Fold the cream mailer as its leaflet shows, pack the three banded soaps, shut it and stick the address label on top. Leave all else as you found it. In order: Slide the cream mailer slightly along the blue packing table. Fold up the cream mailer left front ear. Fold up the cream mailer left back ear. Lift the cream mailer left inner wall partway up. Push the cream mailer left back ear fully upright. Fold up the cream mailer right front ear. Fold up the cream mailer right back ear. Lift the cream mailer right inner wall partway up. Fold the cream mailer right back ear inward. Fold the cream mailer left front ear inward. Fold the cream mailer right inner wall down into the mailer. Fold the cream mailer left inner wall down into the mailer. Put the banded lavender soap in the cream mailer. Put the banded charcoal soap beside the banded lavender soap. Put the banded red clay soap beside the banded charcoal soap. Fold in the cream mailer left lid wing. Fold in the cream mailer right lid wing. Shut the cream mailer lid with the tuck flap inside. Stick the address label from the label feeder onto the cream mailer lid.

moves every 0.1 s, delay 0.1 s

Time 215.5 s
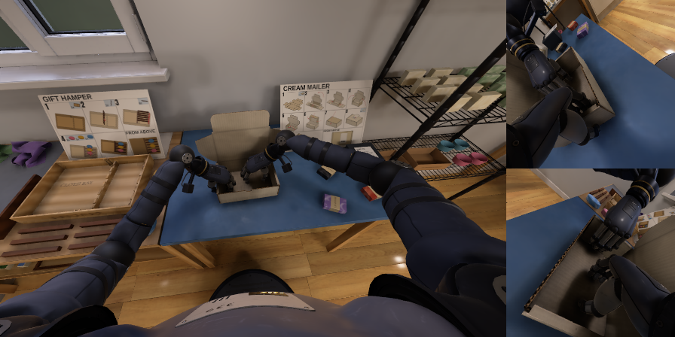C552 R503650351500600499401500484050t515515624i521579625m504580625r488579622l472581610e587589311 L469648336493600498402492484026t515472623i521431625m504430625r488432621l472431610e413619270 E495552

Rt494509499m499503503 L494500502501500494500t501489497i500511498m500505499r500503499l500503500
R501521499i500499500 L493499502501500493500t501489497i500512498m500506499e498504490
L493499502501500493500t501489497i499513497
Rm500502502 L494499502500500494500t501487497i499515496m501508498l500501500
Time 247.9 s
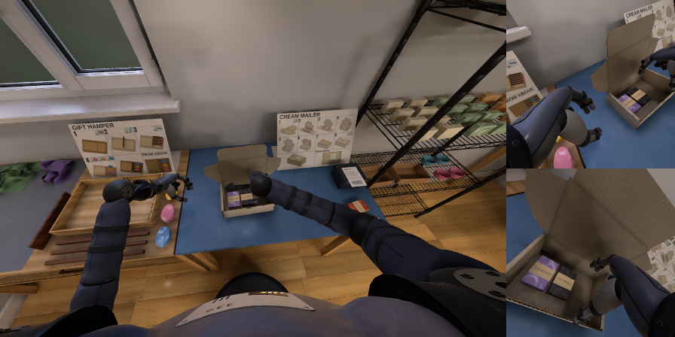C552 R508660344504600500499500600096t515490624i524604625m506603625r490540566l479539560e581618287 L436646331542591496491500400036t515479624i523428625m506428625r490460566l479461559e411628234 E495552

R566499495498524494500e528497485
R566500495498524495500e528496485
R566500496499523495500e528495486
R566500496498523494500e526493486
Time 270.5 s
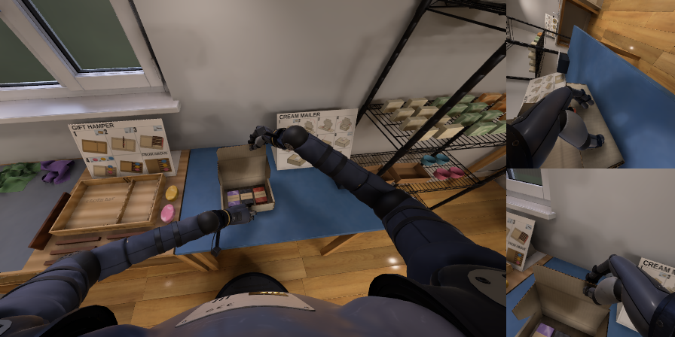C552 R499621370451587507482482597000t516540624i523554625m509552626r490540561l479540555e592603297 L488680324495585553400500491062t515492624i524415625m506414625r490460566l479461559e399615261 E495552

R503502485522500504500r500501497l500500498
R503503480527500505500
R503505481528500505500
R502508483529500506500r500501499l500501499
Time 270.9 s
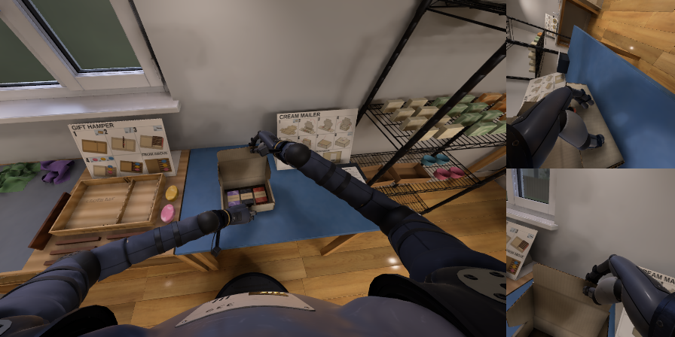C552 R500621365447578533484453587000t517541624i523555625m509552626r490541558l479540553e596614282 L488680324495585553400500491062t515492624i524415625m506414625r490460566l479461559e399615261 E495552

R501510483529500506500
R501513483527500505500i497486494m496486492r499501499
R501516484524500504500
R501520487517501502500t500522490i497484493r499501499l500501499
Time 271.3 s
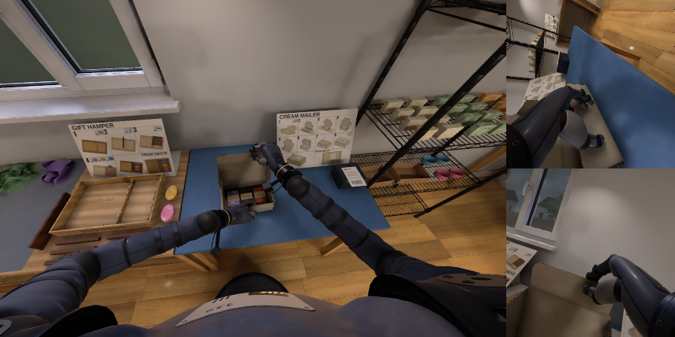C552 R501623360441554559489421561000t518543624i523557626m509553626r490542557l479541552e584630256 L488679324495585553400500491062t515492624i524415625m506414625r490460566l479461559e399615261 E495552

R501523490511501501500
R502526495505501501500t499519491i498482492m496483490r500501499
R503529500t500516493i499488496m497488494
R503530501t500505498i499497499m499495498
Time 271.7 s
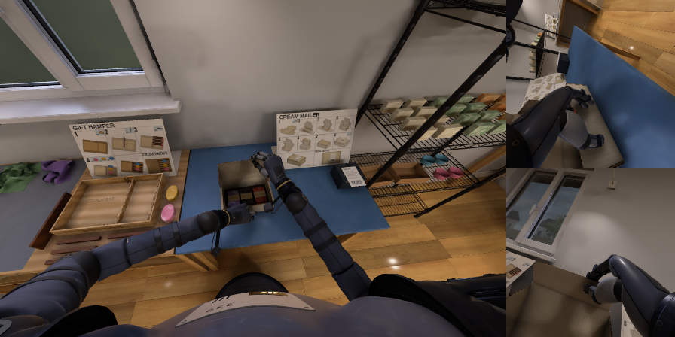C552 R502628356440543567492413548000t517544623i524556625m508555627r490542556l478542551e572634244 L488679324495585553400500491062t515492624i524415625m506414625r490460566l479461559e399615262 E495552

R503528499t501500500i499504501m501500500r500500501
R503526497t501499499i499506501m500500499
R502524498t501502499i500503501m499496499e486501492
R500523500t501502499i499502500m498495498
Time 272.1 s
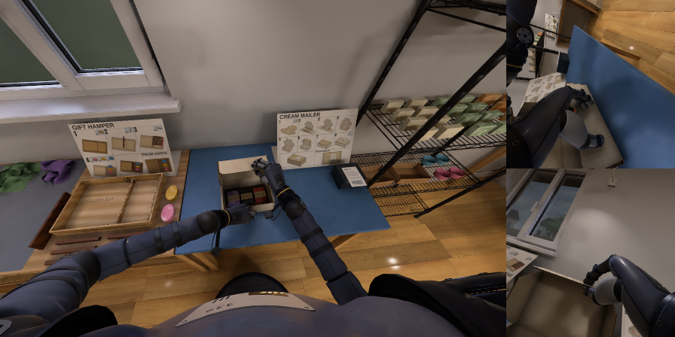C552 R503637354440543567492413548007t517540624i523560626m511564629r490542556l478542551e566635239 L488679324495585553400500491062t515492624i524415625m506414625r490460566l479461559e399615261 E495552

R499520502t501496500i499506500m498498497r500499501l500499501
R499515502498500499500t500488499i500510499m496502494r500498503l501498503
Rt499486499i501507499r500498507l501498505
Ri501503499m496496494
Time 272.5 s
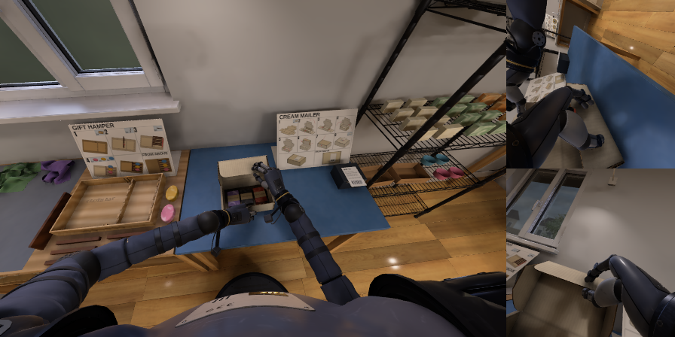C552 R503643354440543567491413548023t517532624i522567626m509572627r490541559l478540553e564635238 L488680324495585553400500491062t515492624i524415625m506414625r490460566l479461559e400615261 E495552

R501503501t499497501m497494497
R502501499498500499500t499496501i500505501m496498498r500500502l500500502
R503493490491500498500i500505501r500500502
R503481482484501497500i500504500r500500502l500500502
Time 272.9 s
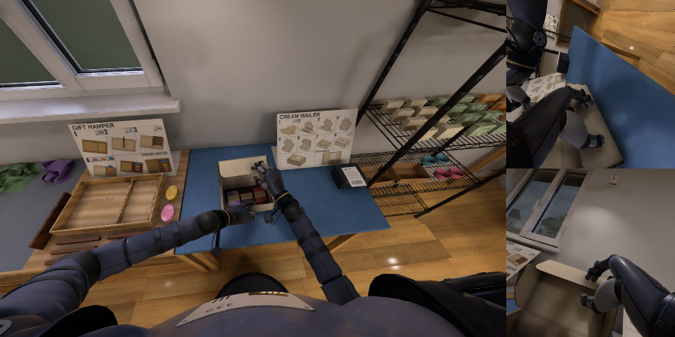C552 R503643353440545566490414550033t515523625i523570626m505572623r490540564l479539557e569635238 L488680324495585553400500491062t515492624i524415625m506414625r490460566l479461559e400615261 E495552

R500470488480501496500m499498500l500500502
R496465501478502495500r500500501
R494465511475502493500m501500501
R491468515471502492500m502501502l501500501
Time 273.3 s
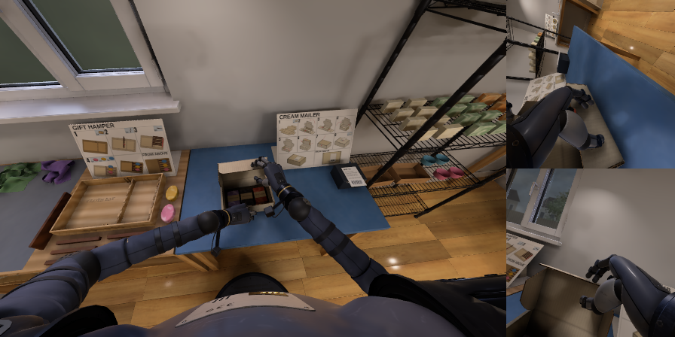C552 R502630350445566551487433573036t515521625i523573625m504571623r490540566l478539559e595623262 L487680324495585553400500491062t515492624i524415625m506414625r490460566l479461559e399615261 E495552

R489473518468502490500e499464581 L499500500
R488483522463501488500e479465577
R487493525460500487500m501500500
R488500527459500487500
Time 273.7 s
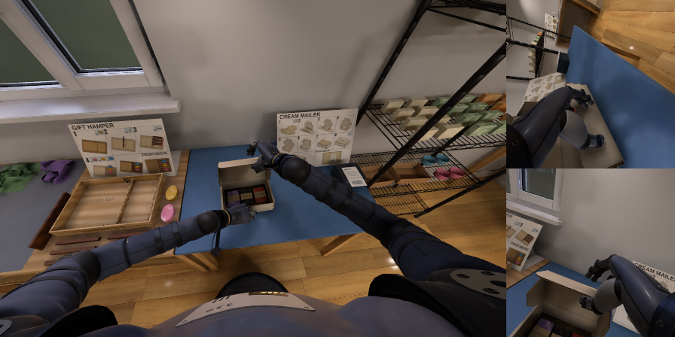C552 R499622357458590514483477596037t515521625i523573625m506572625r490540566l479539560e589608294 L488679324495585553400500491062t515492624i524415625m506414625r490460566l479461559e399615261 E495552

R489510522465500489500
R493525512481500494500
R497537504
R501536500
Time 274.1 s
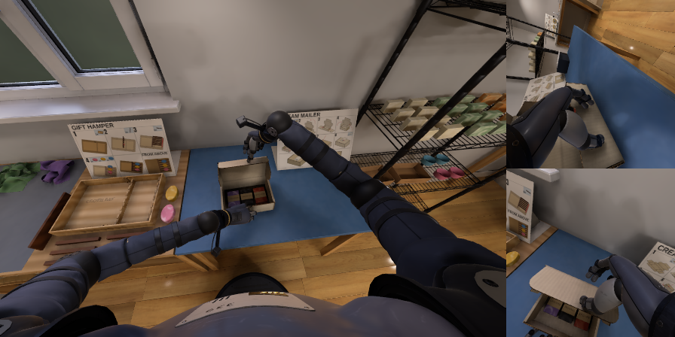C552 R496629362470592477482519597037t515521625i523573625m506572625r490540566l479539560e578603303 L488680323495585553400500491062t515492624i524415625m506414625r490460566l479461559e400615260 E495552

R501526499
R500516500
hold
Rt498502499
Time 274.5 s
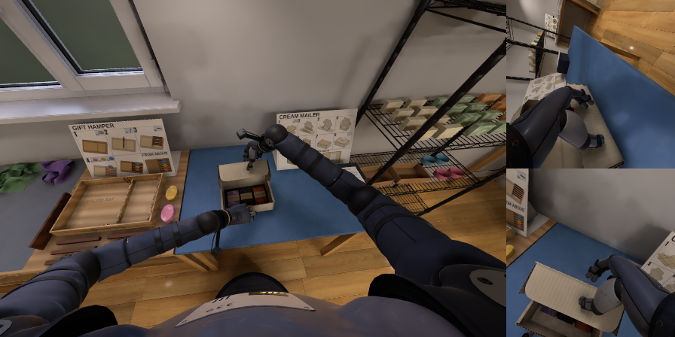C552 R495638363469592477483519597039t516519625i523573625m506572625r490540566l479539560e577606302 L488680324495585553400500491062t515492624i524415625m506414625r490460566l479461559e399615261 E495552

hold
Rt499503499
R501503497503500501500t498503500
R502504490509500502500
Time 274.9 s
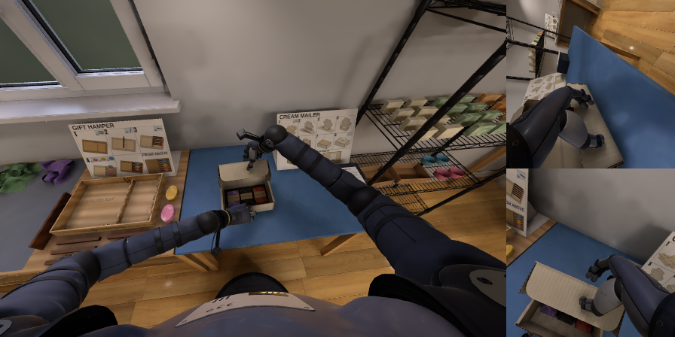C552 R495638363469592477483518597038t516520624i523573625m506572625r490540566l479539560e578606302 L488680324495585553400500491062t515492624i524415625m506414625r490460566l479461559e399615261 E495552

R504507483515500502500t498503500
R505509477520500503500
R505511474522500504500
R505514473523500505500
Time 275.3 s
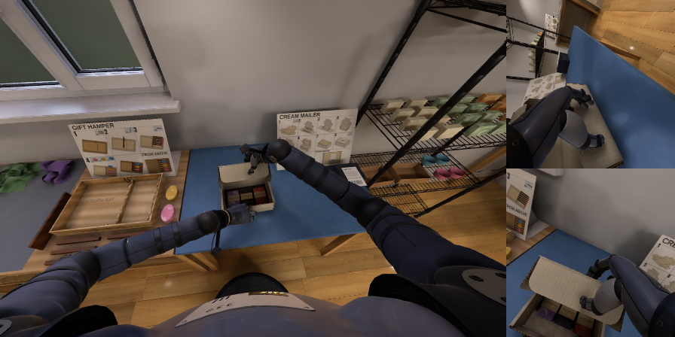C552 R497640356466594498482495598037t515521624i523573625m506573625r490540566l479539560e587613290 L488680324495585553400500491062t515492624i524415625m506414625r490460566l479461559e399615261 E495552

R504513477519500504500e520514465
R502509487510500502500e516499489
R500505497e513487508
Re511483515
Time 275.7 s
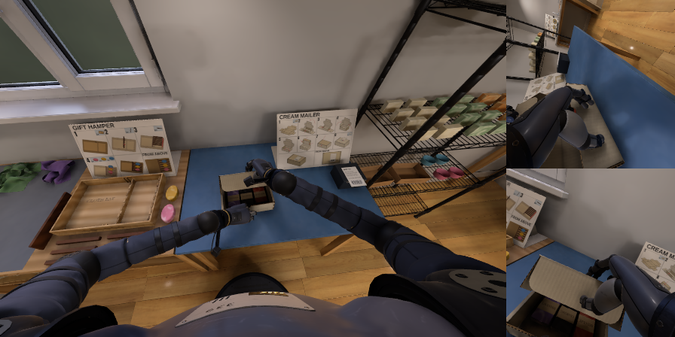C552 R498643350463591518483474595037t515522624i523573625m507573625r490540566l479539560e592616283 L488679324495585553400500491062t515492624i524415625m506414625r490460566l479461559e399615262 E495552

R500504499501500501500e510484513 L498500500t500497500i500503500m500503500
R502510492509500502500t498501500r500501501e510499493 L485497493t500488500i500512500m500512500
R503517483517500504500e508517467 L469494486i500512500m500512500
R504524477522500505500t498500500e506525452 L456489484498500499500t500489500i500510500m500511500
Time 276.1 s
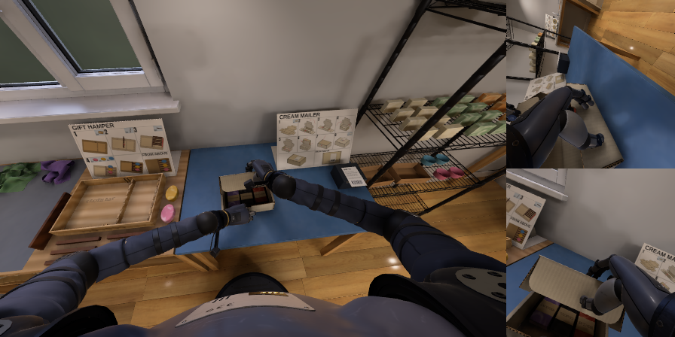C552 R498644348461588527483465592036t515522624i523573625m506573625r490540565l479539560e597613281 L483679322495585553400500491049t515486625i524422625m506421625r490460566l479461559e394612258 E495552

R504526479523500505500e502525450 L451483487495499498500t500494499i500503499m500503499r500500499
R503526483521500504500r500500501e496523453 L452478498487495497500t500501500i500502500m500502500r499500500
R502523486519499504500e493519461 L456475508480491496500t500497499i500503499m500503499
R502521488517499504500e492513472 L459472513477489496500t501485497i499508499m500508498r500500498l500500498e477447522
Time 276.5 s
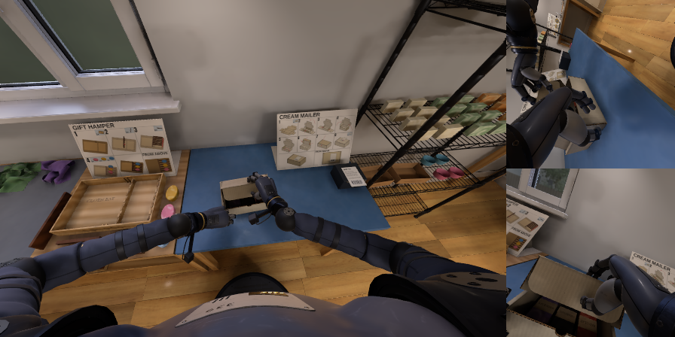C552 R500653341457574552486437577038t514521624i523573625m507574625r490541567l479539560e597622263 L464671317496591542401502486036t515479624i524428625m506428625r490460566l479461559e379594258 E495552

R502519490516500503500t500500501e492509482 L461472513476489496500t500496500i500501500m500501500r501500500l501500500e483451518
R501518491515500503500 L462473513478489496500t500502501i500498501m500498501l500500501
R500516493513499503500t500501500m499498500 L467476512481491496500r500500501l500500501
R499514493508499502500t500496500i500504500m499503500 L475481510485494496500
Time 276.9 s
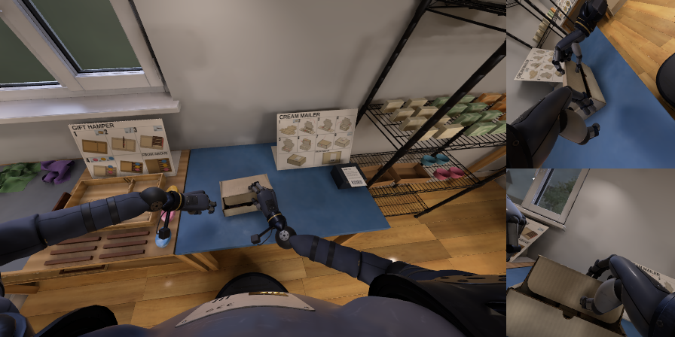C552 R500661337454558567489421561038t514521625i523573625m507574625r490541567l479539560e593625258 L448660321497599510405501470029t515475624i524430625m506430625r491460566l479461559e372578261 E495552

R499509493495501498500t501495500 L487490506492497498500t500502500
R500506492484503495500t501494500i500505500m500504500
R500505490481504493500t501490500i500504500m500505500 L500500500499500500500
R499506490483504492500t501488500i500504500 L501500500
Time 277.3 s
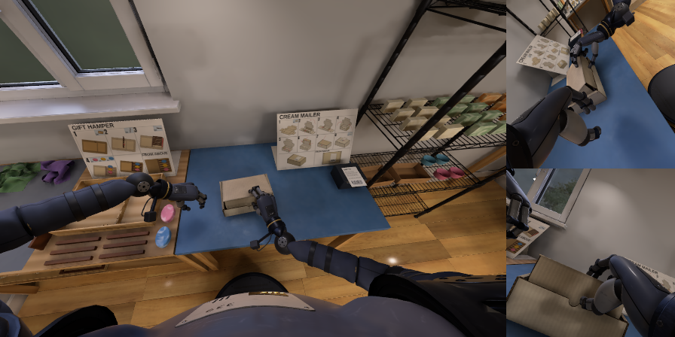C552 R501664335459566562488428569043t515521624i523578625m506580626r490541567l479539560e593627254 L443656322500600500406500466033t515477624i524429625m506429625r490460566l478461559e372577261 E495552

R499508490483505490500t500483500i500504500m500504499
R499508491483506488500t500493500i500503500
R498509492483506486500t499500500
R498509494483505486500t500503500m501497500
